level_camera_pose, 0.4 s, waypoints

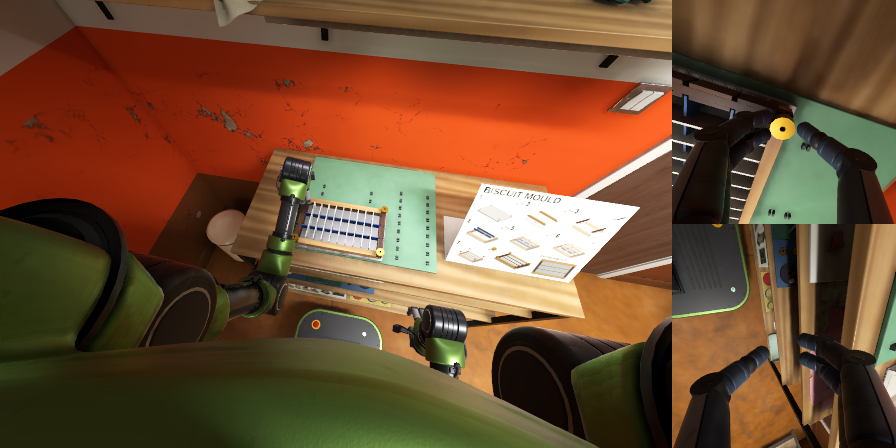R 245 784 52, 7 93 37, 16 -38 91, 31, tips 0 -25 145, 12 23 147, -12 23 146. L -116 726 503, 0 100 0, -5 0 100, 27, tips 0 23 145, 12 -21 146, -12 -21 146. Base. Camera 1614, 0 89 46, 100 0 0
R561696263507593537516462591031t500500500i500500500m500500500 L471682376500600500495500600027t500500500i500500500m500500500 B500500500

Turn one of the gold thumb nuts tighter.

Rm500501501 L471680376500600500495500600033t500502500i500497500m500496500
